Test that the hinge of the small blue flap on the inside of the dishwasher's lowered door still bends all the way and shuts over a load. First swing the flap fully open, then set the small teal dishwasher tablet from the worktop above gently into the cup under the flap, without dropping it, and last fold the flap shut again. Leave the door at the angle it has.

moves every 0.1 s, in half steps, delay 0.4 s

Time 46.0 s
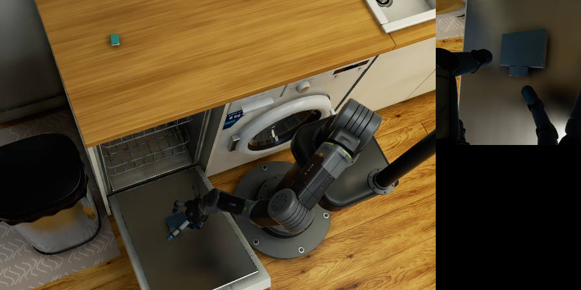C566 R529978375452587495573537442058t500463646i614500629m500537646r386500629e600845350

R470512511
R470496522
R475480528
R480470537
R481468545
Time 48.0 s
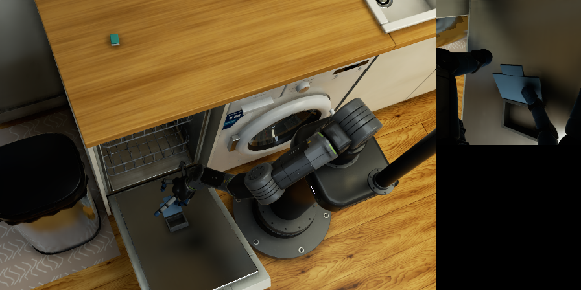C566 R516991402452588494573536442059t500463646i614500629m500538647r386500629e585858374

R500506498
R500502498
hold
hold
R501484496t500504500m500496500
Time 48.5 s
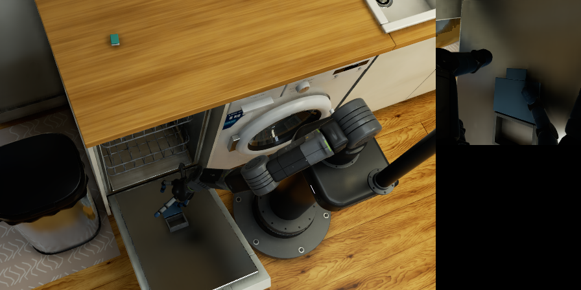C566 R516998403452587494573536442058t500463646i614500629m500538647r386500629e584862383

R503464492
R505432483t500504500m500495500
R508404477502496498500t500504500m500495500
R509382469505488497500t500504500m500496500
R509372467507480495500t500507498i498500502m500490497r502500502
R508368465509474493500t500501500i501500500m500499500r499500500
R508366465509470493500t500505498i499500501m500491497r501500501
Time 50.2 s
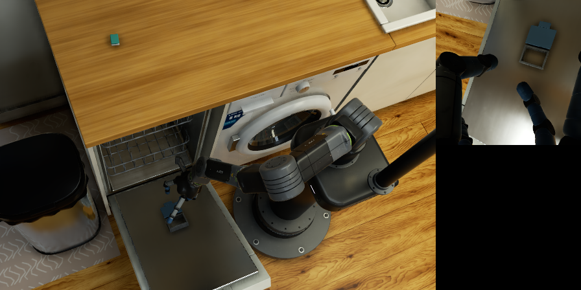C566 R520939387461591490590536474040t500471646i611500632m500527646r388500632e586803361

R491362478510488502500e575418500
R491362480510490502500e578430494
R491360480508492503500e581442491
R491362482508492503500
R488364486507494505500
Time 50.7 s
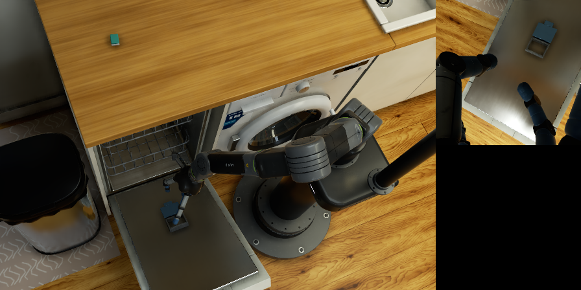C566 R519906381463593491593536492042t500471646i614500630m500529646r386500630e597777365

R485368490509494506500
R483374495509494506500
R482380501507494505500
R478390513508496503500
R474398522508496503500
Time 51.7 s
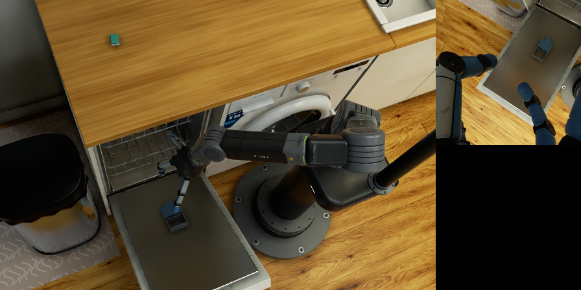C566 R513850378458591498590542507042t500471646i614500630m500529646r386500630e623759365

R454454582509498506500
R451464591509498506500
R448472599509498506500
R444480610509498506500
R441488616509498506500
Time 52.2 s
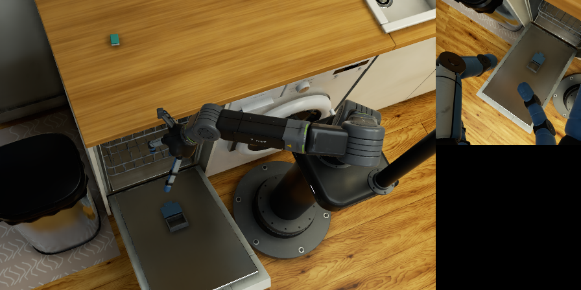C566 R505834390455589502589545511042t500471646i614500630m500529646r386500630e620757368

R440492622509500506500
R438494624507500505500
R439494626509500506500
R439494628509500506500
R439496626509500506500
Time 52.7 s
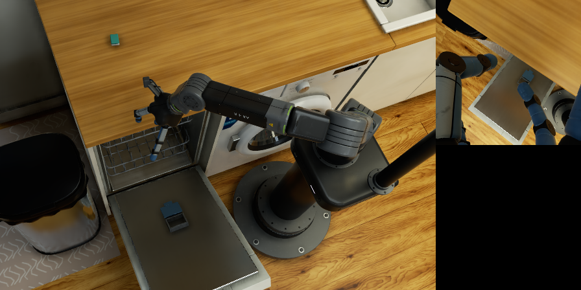C566 R493828412451587508587547516042t500471646i614500630m500529646r386500630e609759376

R437496626509500506500
R437496626509500508500
R437496626509500508500
R440496622507500507500
R445496615507500505500
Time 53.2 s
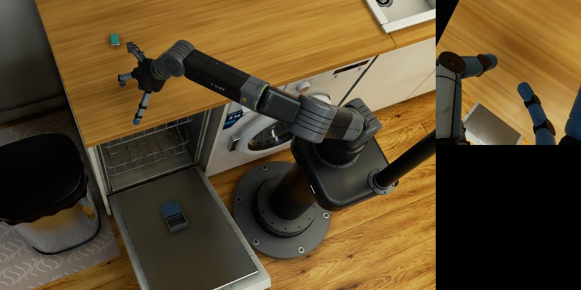C566 R480827439449585513585549519042t500471646i614500630m500529646r386500630e593765388

R457498592507500505500
R469498564
R482500534
hold
hold
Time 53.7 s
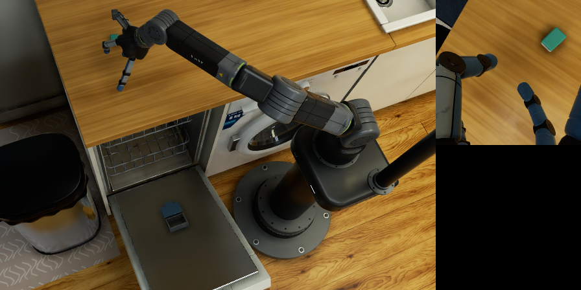C566 R467826466446582519583550522042t500471646i614500630m500529646r386500630e579777406

hold
hold
hold
R497504508
R494510515
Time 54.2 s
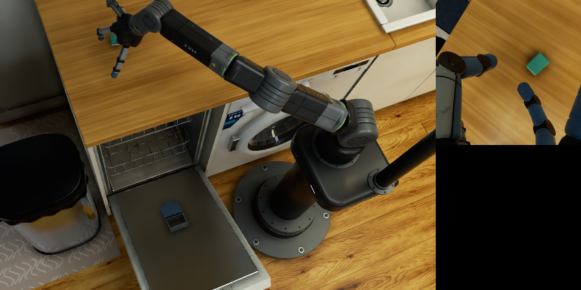C566 R463825474444581520583551523042t500471646i614500630m500529646r386500630e576782415

R487522532
R481530544
R478536549
R481538544
R487536530
R493530517
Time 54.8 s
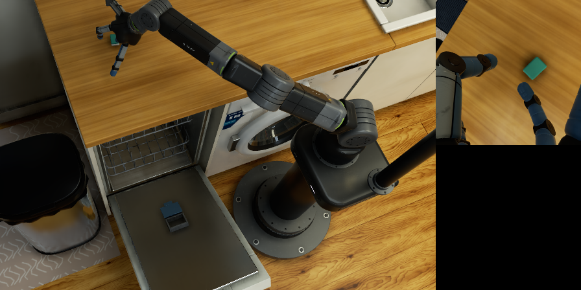C566 R461828478444581520583551523042t500471646i614500630m500529646r386500630e575784417

R499522506
R504514501
R517506493
R532504487
R546502479
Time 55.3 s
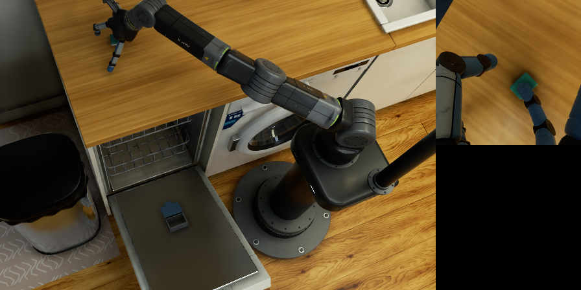C566 R458835485444581520583551523042t500471646i614500630m500529646r386500630e572793427

R550502480m499503501
R552502478
R550502480m498504501
R548502479m498505502
R541500484
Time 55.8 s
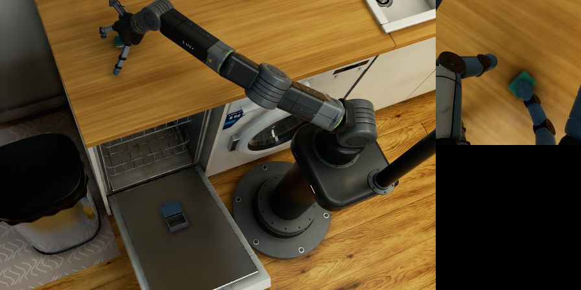C566 R464836483444580520582552523040t500471646i614500630m501527646r386500630e574787420

R528484488500500498500
R515470494499500494500m498506502
R511464494499500484500m498504501
R514468490497500471500m500499499
R521476485496502461500m501497499
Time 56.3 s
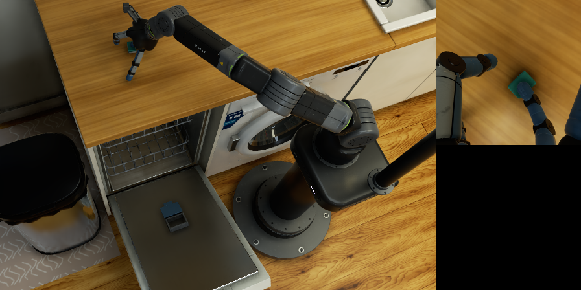C566 R474836479444580520582552524040t500471646i614500630m501527646r386500630e580776410

R525480484495504457500
R525484482495504457500
R525488486495502459500
R518490487497502467500
R513494492498502475500
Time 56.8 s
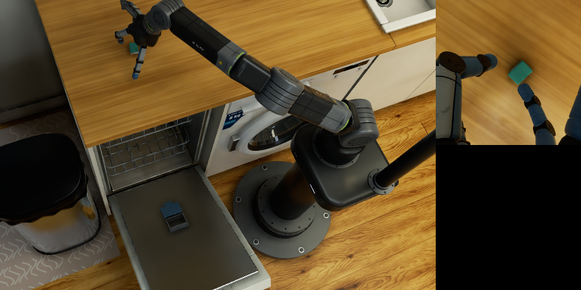C566 R478830476459589519590537523043t500471646i614500630m499530647r386500630e579777411

R509498493
hold
hold
R500500500
hold
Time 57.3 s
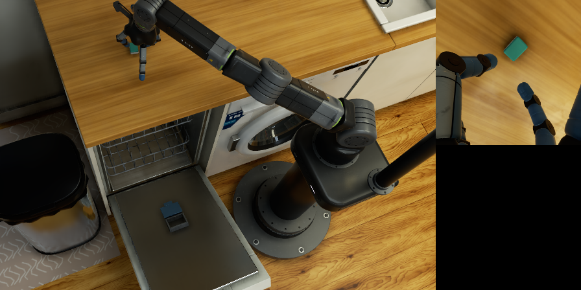C566 R482828473482597517597515520042t500471646i614500630m500529647r386500629e574787424

hold
R497506506m500499500
R494514511t500503499i498500502m500495498r502500502
R491528521t500501500i501500500m500498500r499500500
R486540526500500502500t500501500m500497499
R485546530t500502500i498500501m500497499r502500501
R486548526502500502500t500503501i500500499m500498501r500500499
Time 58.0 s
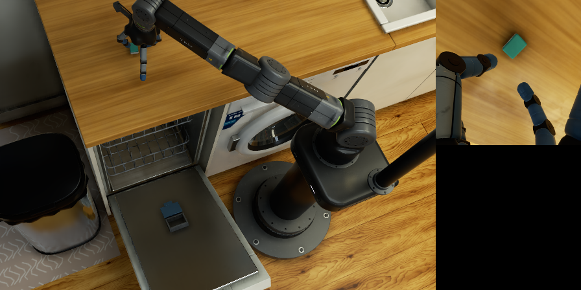C566 R483828473484597517597512520042t500471646i614500630m500529647r386500629e574789426

R489542520t500502500i501500499m500497500r500500499
R490536513m500501501r496500496
R495526507t500502499m500497499r496500496
R495518503t500501500i504500496m500501500r496500496
hold
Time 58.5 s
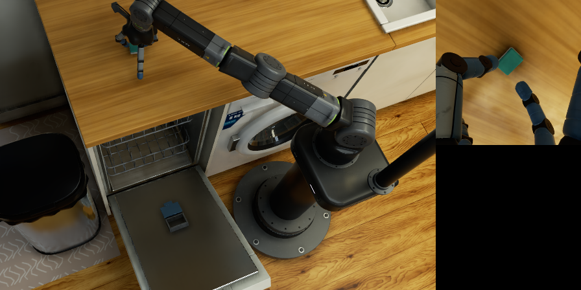C566 R480836478484597517597513520035t500474646i611500633m500525645r389500633e573795433

R498504500
Ri503500498
Rt500502500m500498500r495500495
Rt500504500i503500497m500496500r495500496
hold
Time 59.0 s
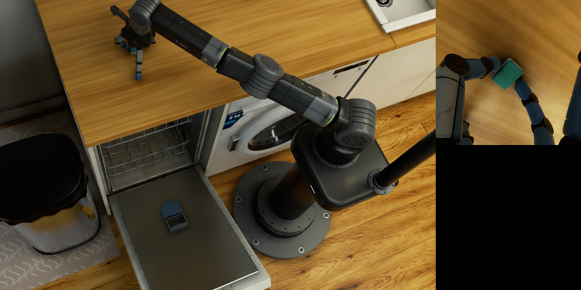C566 R479841480483597518597513520032t500475646i612500632m500524646r390500633e572798434

Rt500504500m500496500
Rt500504500m500496500
Rt500504500m500496500
Rt500501500m500499500
Rt500502499i497500503m500496498r501500501
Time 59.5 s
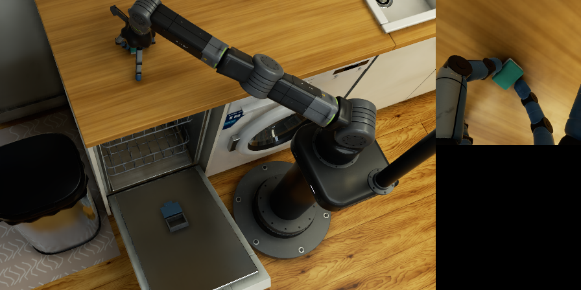C566 R479841480483597517597513520027t500479646i614500630m500522646r388500632e572798434

R500498500t500502498i495500504r503500502
R502490500t500504498i494500505m500494497r504500503
R504476499i494500505m500495498r504500503
R515458494i494500505r506500505
R528446490r506500505
R532448487i498500502
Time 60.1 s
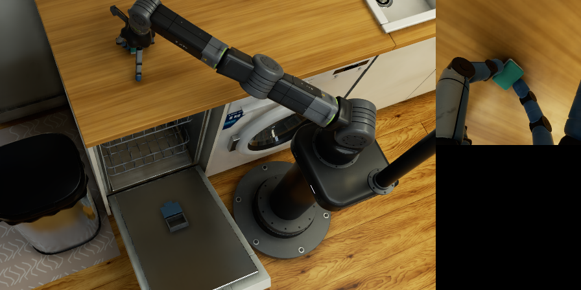C566 R479841480483597518597513520023t500481646i611500632m500520646r388500632e572798434

R528460490i501500499r501500501
R517478495
R509490497i502500498r498500498
hold
hold
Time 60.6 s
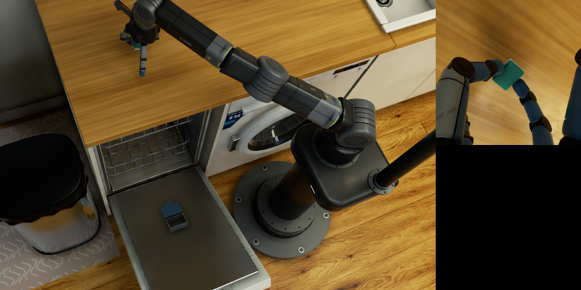C566 R483832479483597517597514520022t500481646i606500637m500519646r395500637e573790427

hold
R505500485500498500500
R510500465498498500500
R519500430498494500500
R527500405496494497500
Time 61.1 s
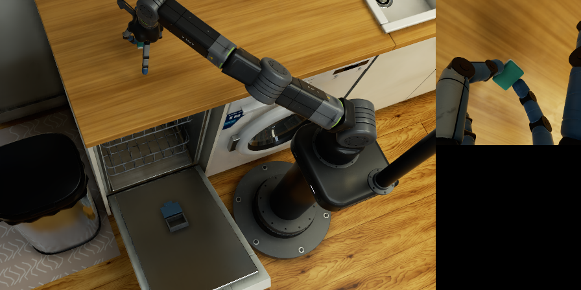C566 R485830478483597518597513520022t500481646i603500638m500519646r397500639e574787424

R534500380496492497500
R537500372496492497500
R540498367496492497500
R540500367496492497500
R540500367496492497500e559456422
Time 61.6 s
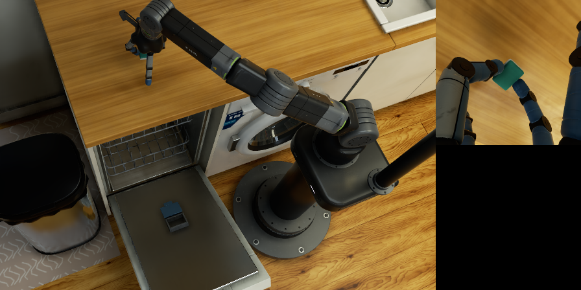C566 R488830466483597515596513523022t500481646i603500638m500519646r398500639e576781412

R538500366496492497500
R538500364496490497500
R538500364497490495500
R540500367495492495500
R537500368494492497500
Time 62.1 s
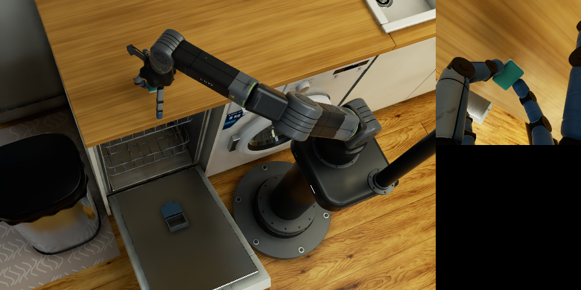C566 R495830440483598512595513528022t500481646i603500638m500519646r398500639e587770390

R537502370494492497500
R537506372494490497500
R533516384494492497500
R531528394492492497500
R527544409488490496500
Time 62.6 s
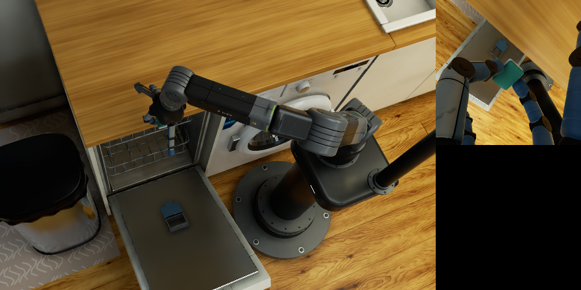C566 R505830408484598508593512534022t500481646i603500638m500519646r398500639e601764377

R525558421487490494500
R520574438485490494500
R516588450483490495500
R511604467481490495500
R509616479481490495500
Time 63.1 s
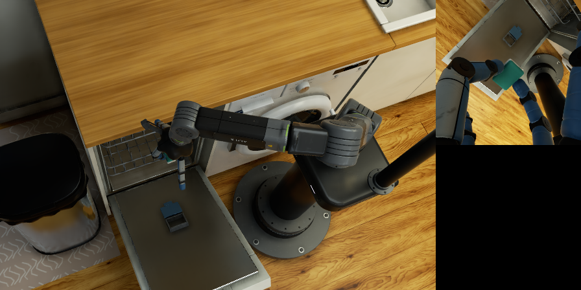C566 R511835386486599502591512539022t500481646i603500638m500519646r398500639e610762370

R506628491479490493500
R505634497479490495500
R504638503481492495500
R506638503483492495500
R505638505485494495500e438562510
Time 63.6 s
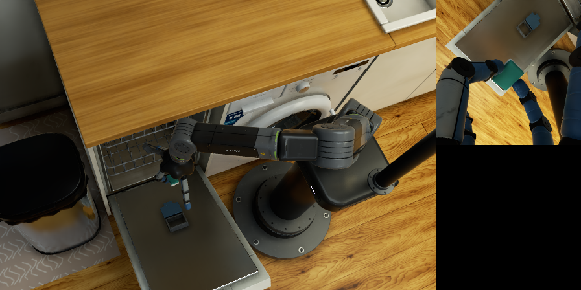C566 R514857375491599487588514545022t500481646i603500638m500519646r398500639e607765369

R505638505484494497500e437568512
R507638507486496498500
R507638507490496498500
R509638509492496499500
R509640509
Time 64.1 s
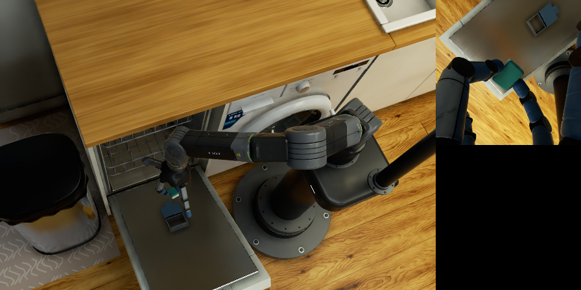C566 R515884374496597475586516548022t500481646i603500638m500519646r398500639e593775372

R508640511494498501500
R509638509
R508638511496498499500
R509638509496498499500
R508638511
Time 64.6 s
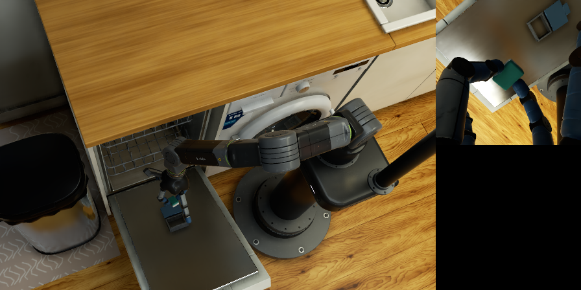C566 R517917376499594467585518550022t500481646i603500638m500519646r398500639e581792375

R509638509496500501500
R509638509496500501500
R508638511496500501500
R508634511496498501500
R509626509
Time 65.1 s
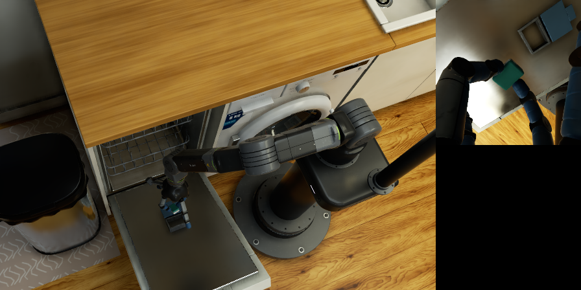C566 R519947378501593464584519551022t500481646i603500638m500519646r398500639e573814381

R507600507
R505570505498500502500
R502538502
hold
hold
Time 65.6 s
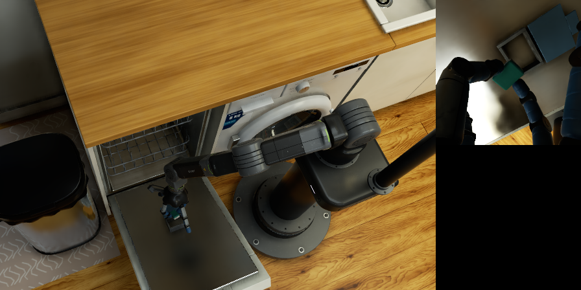C566 R521976380501592462584520551022t500481646i603500638m500519646r398500639e572842389

hold
hold
R500508500500502500500
R500518498498506498500
R501532496496508497500
R501540494496510497500
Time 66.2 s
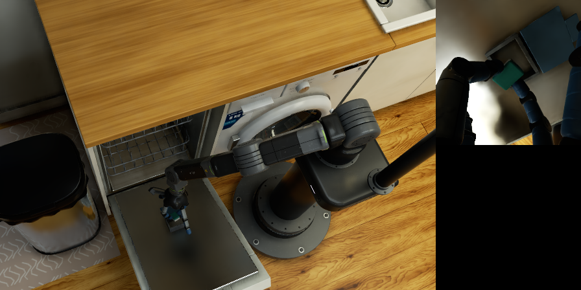C566 R521983380500592461583521551022t500481646i603500638m500519646r398500639e574852393

R501538492
R504532488
R504526486
R504524488
R504518490
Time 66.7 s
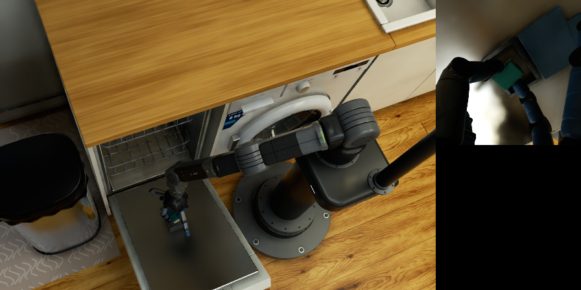C566 R521988380500591459586521546022t500481646i603500638m500519646r398500639e577858396

R503512494
R501506496500502502500
hold
hold
hold
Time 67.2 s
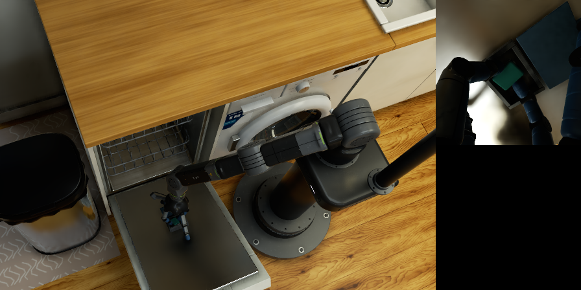C566 R522993377500591459586521546022t500481646i603500638m500519646r398500639e581866399

Rt500503499i504500497m500496499r496500497
Rt500501500i501500499m500499500r498500499
Rt500499500i501500500m500501500r499500500
Rt500498500m500502500
Ri501500499
hold
